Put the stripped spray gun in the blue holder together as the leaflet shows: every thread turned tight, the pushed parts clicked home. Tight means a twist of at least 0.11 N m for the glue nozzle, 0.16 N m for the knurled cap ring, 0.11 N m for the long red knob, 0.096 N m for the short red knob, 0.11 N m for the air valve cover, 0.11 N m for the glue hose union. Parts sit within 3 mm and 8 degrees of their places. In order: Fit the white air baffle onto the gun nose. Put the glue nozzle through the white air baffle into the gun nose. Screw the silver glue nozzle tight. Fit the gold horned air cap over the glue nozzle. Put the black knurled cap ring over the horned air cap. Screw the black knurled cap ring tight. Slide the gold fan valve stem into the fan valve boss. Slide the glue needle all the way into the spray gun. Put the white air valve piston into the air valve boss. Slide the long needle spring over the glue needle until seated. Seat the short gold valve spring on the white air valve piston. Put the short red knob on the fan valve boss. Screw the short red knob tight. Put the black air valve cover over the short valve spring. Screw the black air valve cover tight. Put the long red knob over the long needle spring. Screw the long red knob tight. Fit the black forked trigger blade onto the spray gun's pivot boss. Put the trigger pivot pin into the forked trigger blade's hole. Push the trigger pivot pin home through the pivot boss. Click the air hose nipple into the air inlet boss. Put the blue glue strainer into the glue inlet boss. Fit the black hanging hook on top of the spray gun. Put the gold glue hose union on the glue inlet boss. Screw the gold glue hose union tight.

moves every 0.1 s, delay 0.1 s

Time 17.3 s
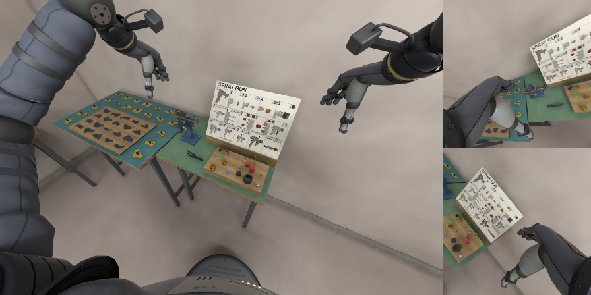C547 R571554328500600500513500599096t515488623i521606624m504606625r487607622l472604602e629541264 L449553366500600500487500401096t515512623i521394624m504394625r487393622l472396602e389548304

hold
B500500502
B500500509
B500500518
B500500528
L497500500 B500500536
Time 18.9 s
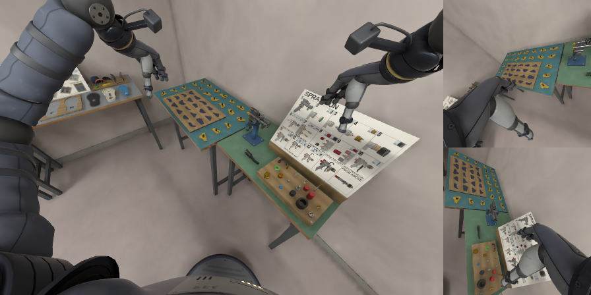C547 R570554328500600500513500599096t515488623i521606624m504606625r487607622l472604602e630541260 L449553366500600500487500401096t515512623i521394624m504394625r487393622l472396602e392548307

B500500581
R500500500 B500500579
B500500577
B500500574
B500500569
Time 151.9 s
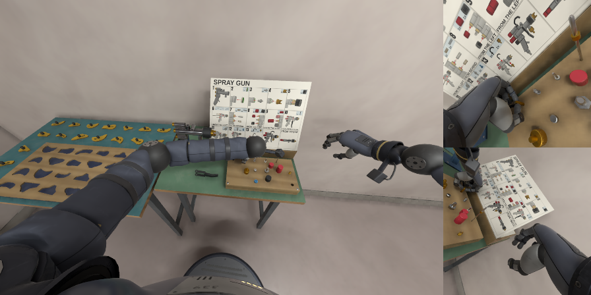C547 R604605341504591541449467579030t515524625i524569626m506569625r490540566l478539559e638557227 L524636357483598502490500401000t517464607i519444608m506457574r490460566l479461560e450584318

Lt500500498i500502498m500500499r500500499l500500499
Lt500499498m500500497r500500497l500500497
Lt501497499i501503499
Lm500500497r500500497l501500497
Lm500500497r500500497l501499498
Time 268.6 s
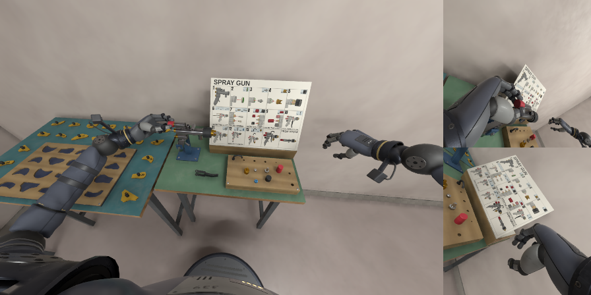C547 R605605341504591541449467579030t515524625i524569626m506569625r490540566l478539559e638557228 L452585357599499490490517402012t516467624i523439625m505441625r490460561l479460555e381602262

L497501502559499494500t500489497i499505499m500505498l500500499
L497501501558499494500t500499500i499499500m500499500r500500501l500500501
L498500501528499496500t500501500i499498500m500498500
L498500501482500501500t499502500i500497500m500496500e482497486
L498500499453501504500t499502499i500496500m500495500
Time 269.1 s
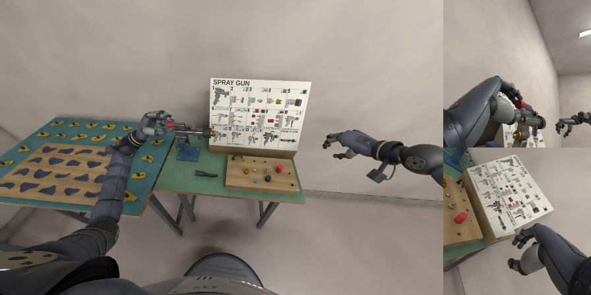C547 R604605341504591541449467580030t515524625i524569626m506569625r490540566l478539559e637557227 L451586357600499490495579439017t517470625i523438625m505440625r490460561l479460555e411621274

L498499498444500504500t498500499i501498500m501497500r500500504l500500503e436468468
L500498499443500505500t499498500i501505500m501505500r500500505l500501505
L502499500443501505500t499500500i500505500m501505500
L502500500444501505500i500505500m500505500e443413508
L500500500446501505500i500506500m500500499
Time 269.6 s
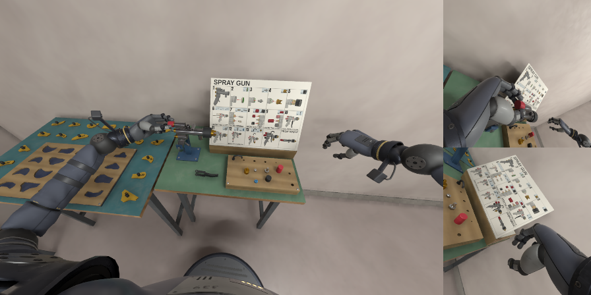C547 R605605341504591541449467579030t515524625i524569626m506569625r490540566l478539559e638557227 L452585357599498489489477403016t515471624i524439626m506440626r490460566l478461560e373589264

L497500500466499504500t500494499i500502499m500503499
L499499500507499500500t501485496i499505498m500507497r500499498l501499498
L501500499539500497500t502477492i498509496m499512495r500500497
L499501499552499495500l501500497
L498501500556499494500t501478492i498511496m500513494r500500497l501500497
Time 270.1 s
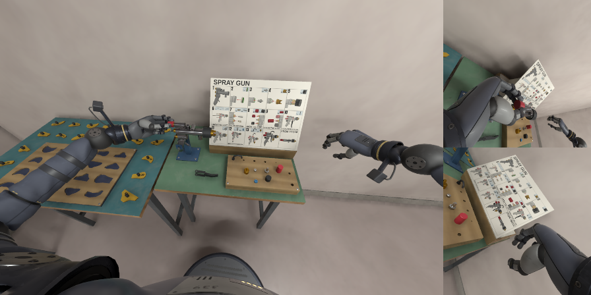C547 R605605341504591541449467579030t515524625i524569626m506569625r490540566l478539559e638557228 L452585357599499489489485402012t517468624i524442625m506440625r490460564l479460558e372587264

L498501501558498494500m500513494r500500497e572575507
L498501501558498494500t500485495i498508497m500509496r500500498
L498502501558499494500t500495498i499502499m499502499r500500501l500500501
L498502501548499495500t500501500i500498500m499499500r500500502
L499501501506499499500t499502500i500498500m499497500e505501504
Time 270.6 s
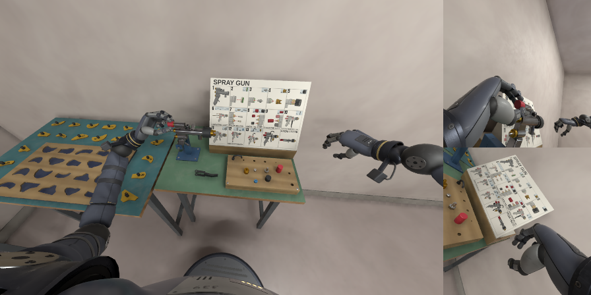C547 R604605341504591541449467579030t515524625i524569626m506569625r490540566l478539559e637557228 L452585357600499490495579439013t518469624i524441625m506440625r491460562l479461556e406620271

L498500501464500503500t498503500i500497500m500496500l500500501
L498499498446501504500t499502500i500497500m500495500e443477466
L499499498443501504500t498500500i499501500m501505500r499500503l500500503
L501499500443501505500i499500500m501505500e428433488
L502499501444501505500m501505500
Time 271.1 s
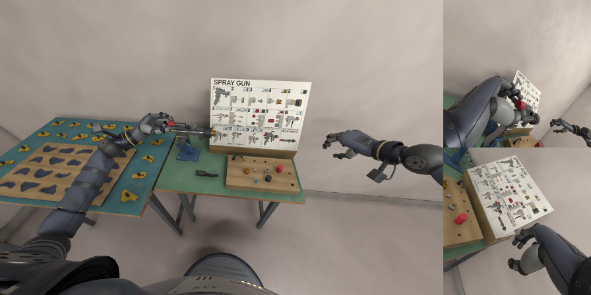C547 R605605341504591541449467579030t515524625i524569626m506569625r490540566l478539559e638557228 L452585357599498489489508401018t516472624i524438625m506439626r490460565l479461559e382602263

L501499500445500505500t500495499i500503499m500502498
L498499500451500505500t501486496i499507498m500505497r500499498l500500498
L497499500486499502500t502478493i499511497m499509495r500500497
L499499501526499498500t502478493i498510497m500511495l501500497
L499500501548500495500t503479493i498510497m500511495r500500497
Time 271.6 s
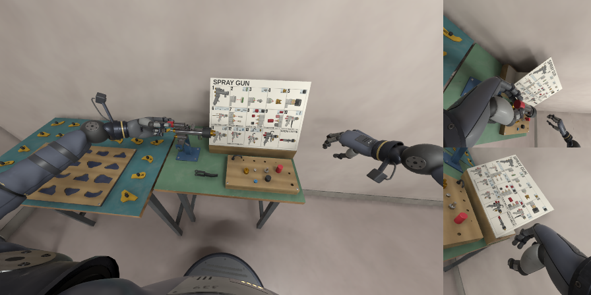C547 R604605341504591541449467579030t515524625i524569626m506569625r490540566l478539559e637557228 L452585357599499490490458410012t515468623i524440625m506440625r490460564l478461558e369578267

L498500501555499495500i498510496r500500497l501499498
L498500501557498494500t502483494i499509497m499510496l500500498e565580499
L498501501558498494500t502480493i499510496m499510495r500500497l500500498
L498501501558499494500t502479492m499511495l500500498
L498501501557499494500i498510496m500510495r500499497l500499498e557518540
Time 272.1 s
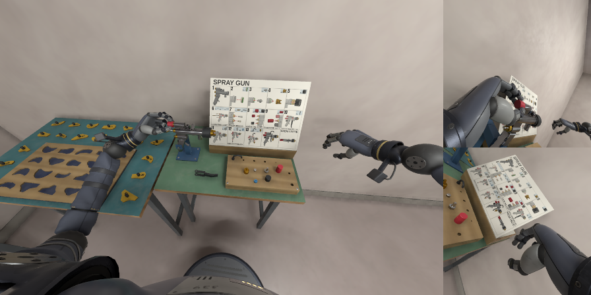C547 R604605341504591541449467579030t515524625i524569626m506569625r490540566l478539559e637557228 L451585357600499490493566425012t516468624i524440625m506441625r490460560l479460554e403619269

L498501501542499495500t500479492l500499498
L498500501520500497500
Li497512496r500499498l500499498
hold
Lt499481493i498511496
